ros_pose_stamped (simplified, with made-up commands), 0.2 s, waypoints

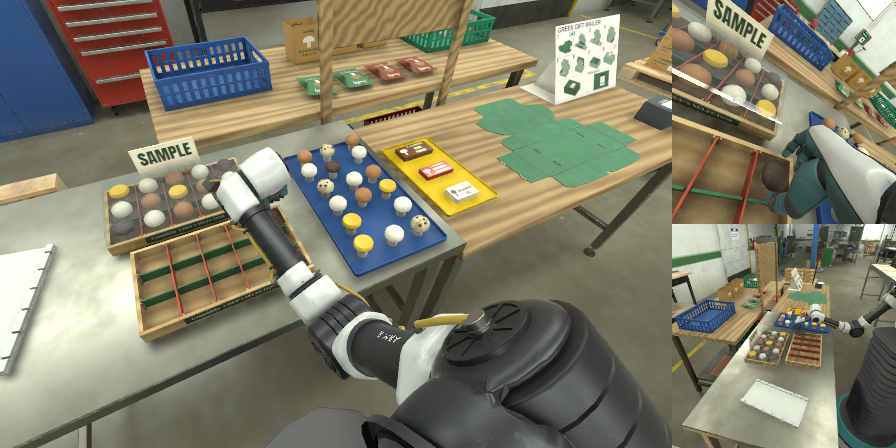R 584 -330 907, 0 0 -100, 86 -51 0, 36, tips 15 11 124, 15 80 126, 6 44 68, -10 41 60, -22 41 54. Base. Head -43 46. Camera 63 -59 1471, 49 -47 -73, -68 -73 2
pose: {position: {x: 0.5836, y: -0.3302, z: 0.9070}, orientation: {x: -0.870, y: -0.493, z: -0.002, w: 0.002}}
gripper: {position: 0.0358}
thumb: {thumb_x: 0.0150, thumb_y: 0.0110, thumb_z: 0.1244}
index: {index_x: 0.0154, index_y: 0.0798, index_z: 0.1257}
middle: {middle_x: 0.0064, middle_y: 0.0438, middle_z: 0.0676}
ring: {ring_x: -0.0102, ring_y: 0.0411, ring_z: 0.0599}
little: {little_x: -0.0216, little_y: 0.0405, little_z: 0.0540}
base: {forward: 0.0000, left: 0.0000, turn_left: 0.000}
head: {pan: -0.751, tilt: 0.800}

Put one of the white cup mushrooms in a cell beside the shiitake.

pose: {position: {x: 0.5660, y: -0.3544, z: 0.9274}, orientation: {x: -0.870, y: -0.493, z: 0.000, w: 0.001}}
gripper: {position: 0.0420}
thumb: {thumb_x: 0.0151, thumb_y: 0.0083, thumb_z: 0.1244}
index: {index_x: 0.0155, index_y: 0.0859, index_z: 0.1255}
middle: {middle_x: 0.0064, middle_y: 0.0438, middle_z: 0.0732}
ring: {ring_x: -0.0102, ring_y: 0.0412, ring_z: 0.0611}
little: {little_x: -0.0214, little_y: 0.0395, little_z: 0.0555}
base: {forward: -0.0004, left: 0.0001, turn_left: 0.001}
head: {pan: -0.748, tilt: 0.800}
